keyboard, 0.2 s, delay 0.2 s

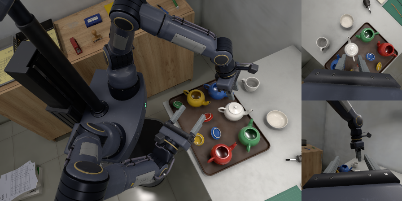R 35 693 317, 62 -11 78, 73 -29 -62, 78. L 205 756 423, 30 94 -16, -49 1 -87, 36. Camera 941, -14 87 48, 99 16 0

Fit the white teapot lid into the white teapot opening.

esc
